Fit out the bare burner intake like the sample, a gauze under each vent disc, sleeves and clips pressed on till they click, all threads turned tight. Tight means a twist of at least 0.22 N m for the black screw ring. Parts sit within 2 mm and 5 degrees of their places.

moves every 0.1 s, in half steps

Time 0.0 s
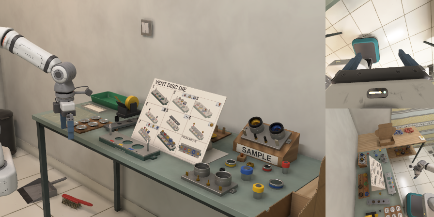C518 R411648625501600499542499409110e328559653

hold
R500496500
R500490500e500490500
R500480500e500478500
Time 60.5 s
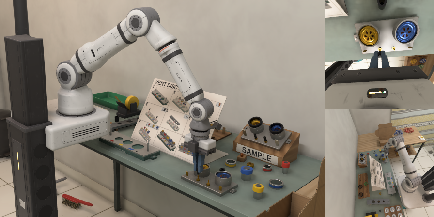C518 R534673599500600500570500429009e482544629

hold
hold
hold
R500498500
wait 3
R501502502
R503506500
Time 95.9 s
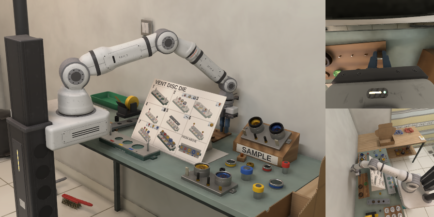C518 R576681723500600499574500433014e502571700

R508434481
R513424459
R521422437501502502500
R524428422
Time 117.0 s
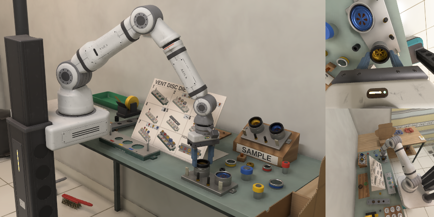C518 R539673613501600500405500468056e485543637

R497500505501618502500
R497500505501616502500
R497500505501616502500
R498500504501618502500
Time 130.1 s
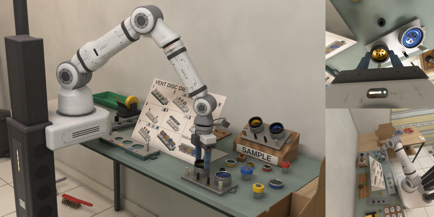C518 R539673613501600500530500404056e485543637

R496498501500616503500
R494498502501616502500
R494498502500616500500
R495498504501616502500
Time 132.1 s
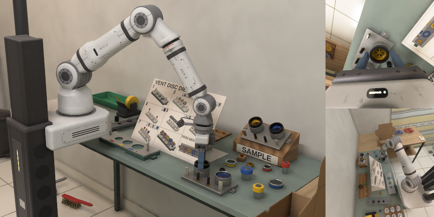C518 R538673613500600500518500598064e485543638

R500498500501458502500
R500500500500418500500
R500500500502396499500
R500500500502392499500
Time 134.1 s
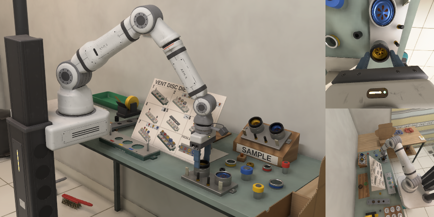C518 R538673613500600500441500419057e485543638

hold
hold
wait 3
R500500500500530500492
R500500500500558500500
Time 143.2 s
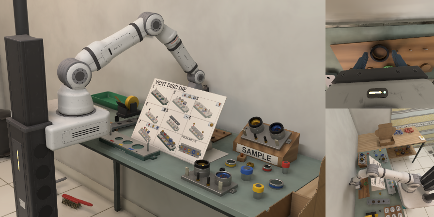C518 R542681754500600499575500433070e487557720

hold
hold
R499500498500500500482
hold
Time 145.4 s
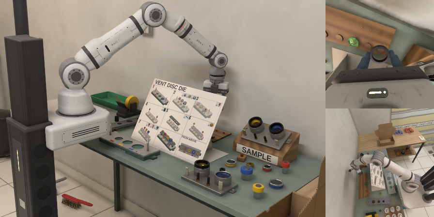C518 R564652719499600500595501467056e489544697

R556470406499474498500
R558472407499474498500
R557472405500474500500
R556474404500474500500
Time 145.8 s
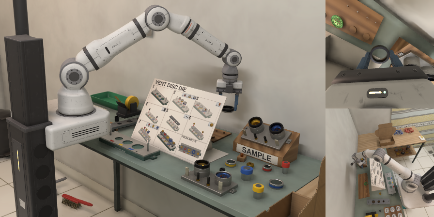C518 R576646699499600500599501486056e493547686

R556476404500474500500
R553476403500474500500
R550478403500474500500
R547480398500474497500
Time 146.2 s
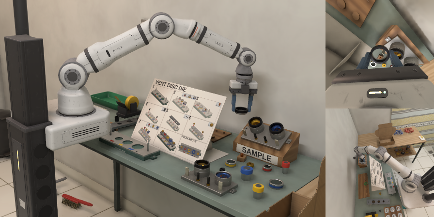C518 R586641679499600500600501505056e498553676

R534486393500476497500
R519490390500476500500
R499498390500474500500
R482506391499474498500
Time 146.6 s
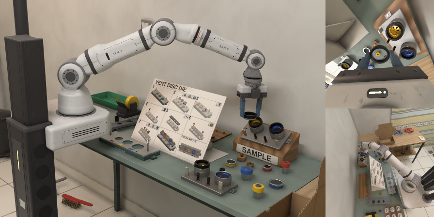C518 R589640656500600500597500523056e501557665

R464514395499474498500
R456516397500474500500
R450520399500474500500
R447524402500474500500
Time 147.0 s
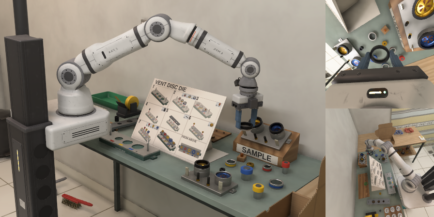C518 R580644635500600500591500541056e496552654

R446526405500474500500
R445528406500474500500
R445532406500474500500
R443536407498474501500
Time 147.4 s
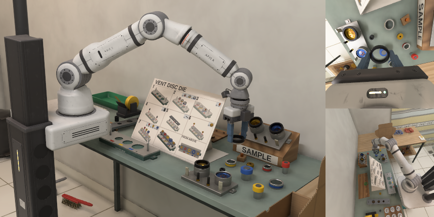C518 R569650615500600501582500557056e492549644

R444542411498474501500
R447548415500474500500
R450560425500476500500
R460568437500478500500
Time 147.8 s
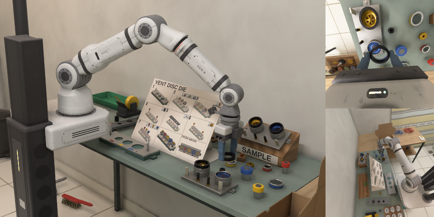C518 R558662598500600500570500571056e489551634

R476564463500484500500
R490552485499490498500
R497528497
hold
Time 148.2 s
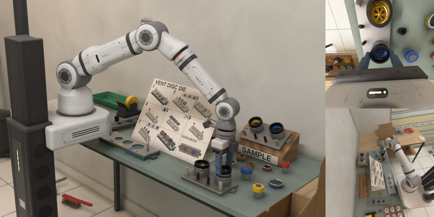C518 R556671595500600500566500575056e490557629

R501498502
hold
hold
R500500500
R500502500
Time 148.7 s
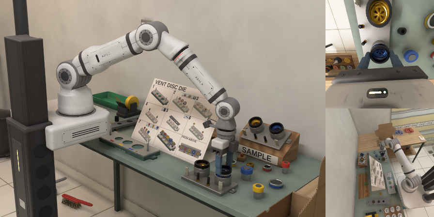C518 R556671595500600500566500575056e490557630

R500506500
R500510500
R500512500
R500508500
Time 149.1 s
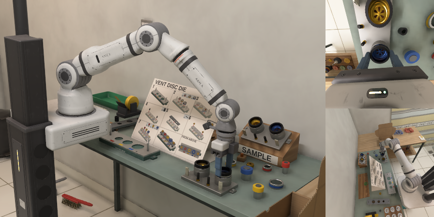C518 R556672595500600500566500575057e491558629

R500504500
hold
hold
R500500500501546502500
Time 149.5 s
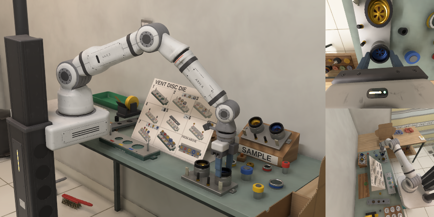C518 R556673595500600500567500574056e491558629

R500500500501592502500
R500500500498614501500
R500500500498616501500
R500500500498616501500
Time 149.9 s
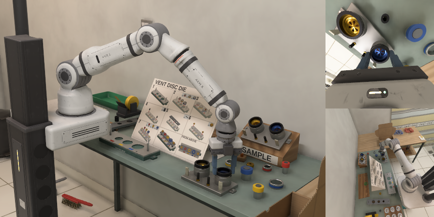C518 R556673595500600500600500503056e491558629

R500500500498616501500
R500500500500616503500
R500500500500616503500
R500500500501616502500
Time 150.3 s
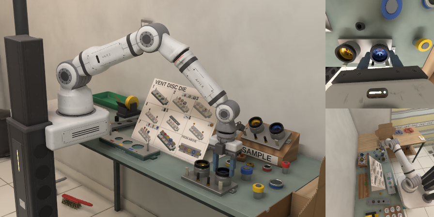C518 R556673595500600500570500428056e491558629

R500500500500616500500
R500500500500618500500
R500500500501616502500
R500500500500616503500
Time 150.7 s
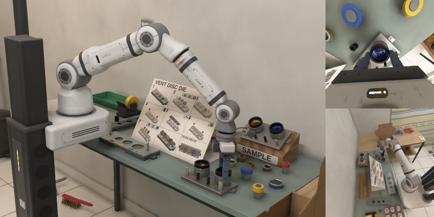C518 R556673595500600500494500400056e491558629

R500500500498616501500
R500500500500616500500
R500500500498616501500
R499500498498616501500
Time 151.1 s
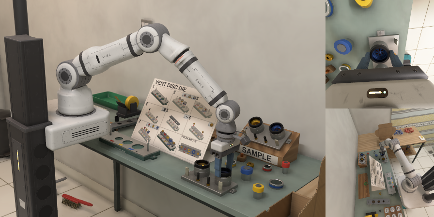C518 R556673595500600500423500437056e491558629

R499500498498616501500
R499500498498616501500
R499498498498616501500
R499498498498616501500
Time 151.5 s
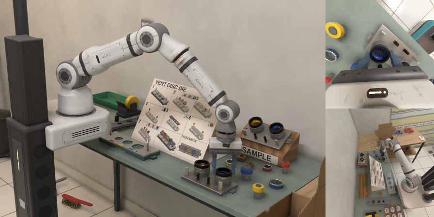C518 R556673595500600500401500514056e491558629

R499498498498618501500
R499498498500618503500
R499498498500616503500
R499498498500616503500
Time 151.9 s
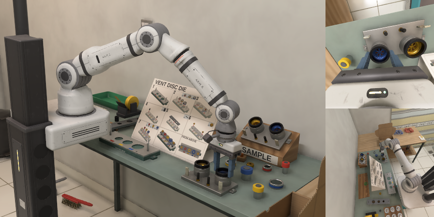C518 R556673595500600500444500583056e491558629

R499498498498616501500
R499498498498616501500
R500498500500610500510
R500498500500572500508
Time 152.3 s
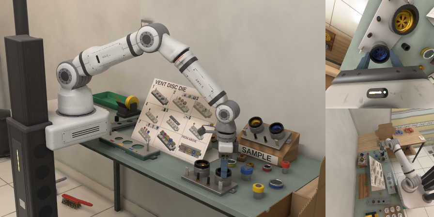C518 R556673595500600500519500598057e491558629

hold
hold
R500500500500492500500
R500500500500454500500
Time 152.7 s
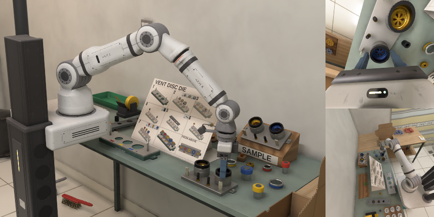C518 R556673595500600500519500598064e491558629

R500500500500412500500
R500500500500388500500
R498500501500384500500
R498500501500384500500
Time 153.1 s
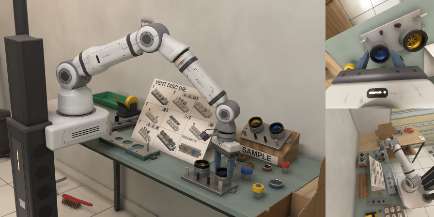C518 R556673595500600500444500583064e491558629

R500500500502384499500
R500500500502384499500
R499500498500384500500
R500498500500384500500
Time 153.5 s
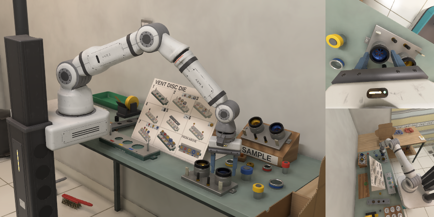C518 R556673595500600500401500515064e491558629

R500500500500384500500
R500500500502384499500
R500500500501384502500
R500498500500384500500
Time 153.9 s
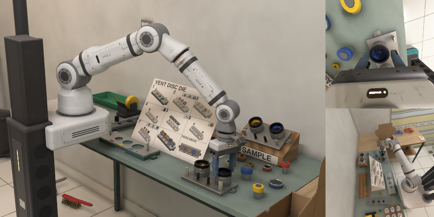C518 R556673595500600500422500438064e491558629

R500500500500384500500
R500500500502384499500
R500500500502384499500
R500500500500384500500
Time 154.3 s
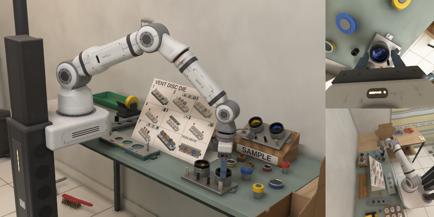C518 R556673595500600500493500400064e491558629

R500498500500384500500
R500500500500384500500
R500500500500384500500
R500500500500384500500
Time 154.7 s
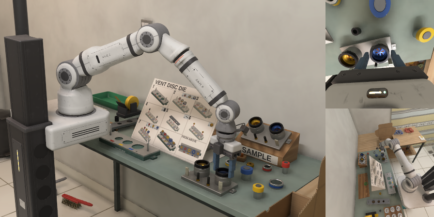C518 R556673595500600500569500427064e491558629

R500498500502384499500
R500500500502384499500
R500500500500384500500
R500500500500384500500
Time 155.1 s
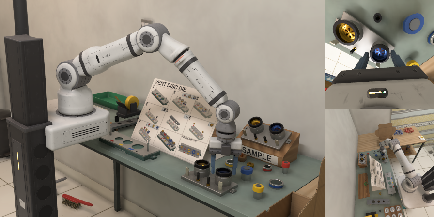C518 R556673595500600500600500502064e491558629

R500500500502384499500
R500500500502384499500
R500500500500392500500
R500500500500430500500
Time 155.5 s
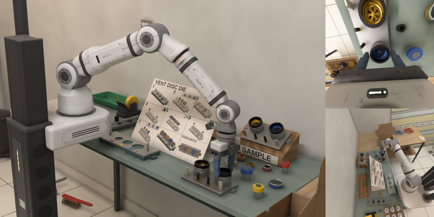C518 R556673595500600500570500571064e491558629

R500500500500472500500
hold
R498498501500500500488
hold
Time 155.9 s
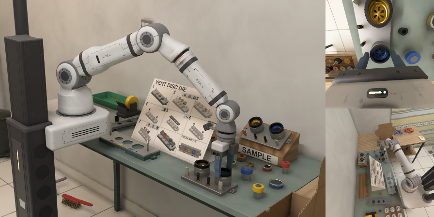C518 R556673595500600500566500575063e491558629

hold
hold
hold
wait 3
R500500500500546500500
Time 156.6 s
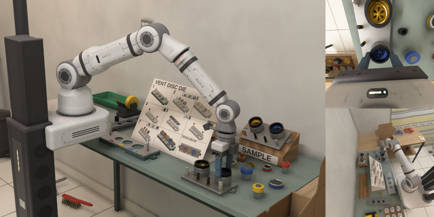C518 R556673595500600500568500573056e491558629

R500500500500592500500
R499500498500614500500
R499500498498616501500
R499500498498616501500
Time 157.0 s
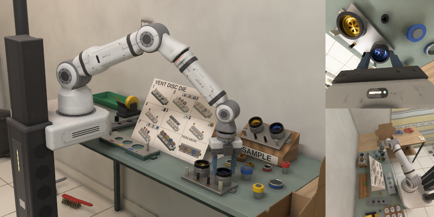C518 R556673595500600500600500502056e491558629

R499500498498616501500
R499500498498616501500
R499500498498616501500
R499500498500616503500
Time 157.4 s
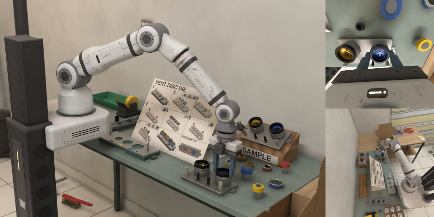C518 R556673595500600500569500428056e491558629

R499500498500616503500
R499500498500616500500
R499500498500616500500
R499500498498616501500
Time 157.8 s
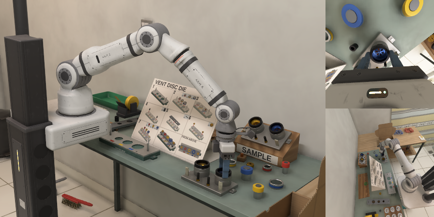C518 R556673595500600500494500400056e491558629

R499500498500616503500
R499498498498616501500
R499498498498616501500
R500498500498616501500
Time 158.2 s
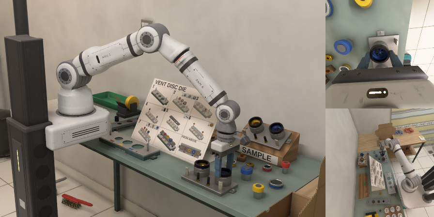C518 R556673595500600500422500437056e491558629

R500498500498616501500
R500498500498618501500
R500498500498616501500
R499498498498616501500
